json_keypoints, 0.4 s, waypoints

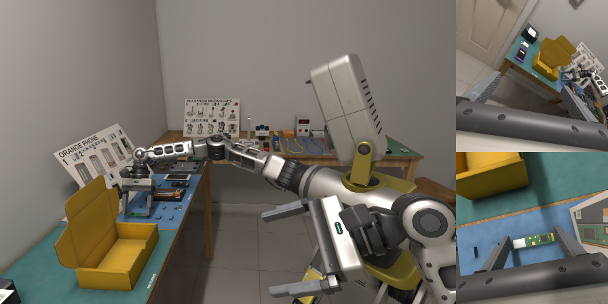R 460 -580 809, 35 36 -87, 72 -69 0, 79. L 428 41 1034, 56 -71 -42, -57 -70 43, 110. Camera 686 258 1322, -58 -74 -34, -78 62 -2
{"right": {"points": [418.7, -623.1, 912.9, 424.2, -545.6, 808.9, 496.0, -614.3, 809.0]}, "left": {"points": [360.0, 126.5, 1084.2, 390.7, -4.6, 1062.0, 464.4, 86.6, 1005.9]}}

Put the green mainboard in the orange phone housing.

{"right": {"points": [392.2, -619.4, 931.1, 420.6, -548.1, 827.0, 468.1, -632.0, 827.2]}, "left": {"points": [359.9, 126.5, 1084.3, 390.5, -4.6, 1062.1, 464.3, 86.6, 1006.1]}}
